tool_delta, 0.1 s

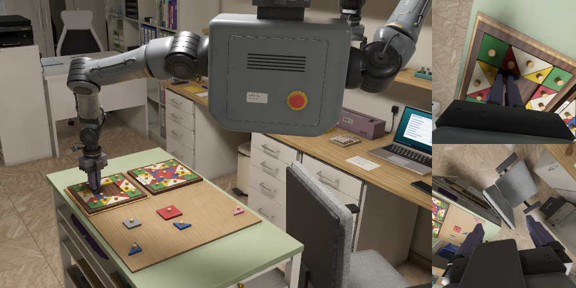R 459 335 1579, 0 100 0, 99 0 -17, 94. L -443 823 1533, -1 100 0, 66 1 75, 11. Base. Camera 866, 1 39 92, 100 -2 0

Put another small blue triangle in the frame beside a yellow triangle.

R500500500 L502499504500500500489 B500500500
